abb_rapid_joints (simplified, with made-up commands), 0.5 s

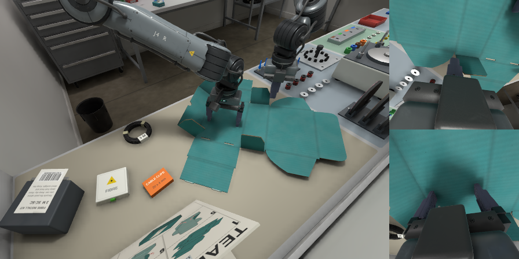R joints 16 13 -65 69 -40 -58 -29, 286 -38 15, 0 0 -100, 79 62 0, 94. L joints 8 25 -43 84 -51 -62 40, 326 161 62, 3 2 -100, -79 -61 -3, 0. Torso joints 685. Camera 634 -366 496, -57 33 -75, 55 83 -5
T_ROB_R: MoveAbsJ [15.9,13.4,-65.0,69.5,-39.9,-57.7,-28.7], v10, fine, tool0;
T_ROB_R: g_MoveTo 93.9;
T_ROB_L: MoveAbsJ [7.6,25.3,-43.4,84.0,-51.4,-62.1,39.6], v10, fine, tool0;
T_ROB_L: g_MoveTo 0.0;
Set_torso [684.6];

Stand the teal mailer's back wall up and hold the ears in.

T_ROB_R: MoveAbsJ [16.2,13.3,-66.4,67.7,-38.0,-56.2,-29.7], v20, fine, tool0;
T_ROB_R: g_MoveTo 93.6;
T_ROB_L: MoveAbsJ [7.5,29.6,-61.5,99.2,-34.7,-76.9,44.6], v150, fine, tool0;
T_ROB_L: g_MoveTo 0.9;
Set_torso [683.5];
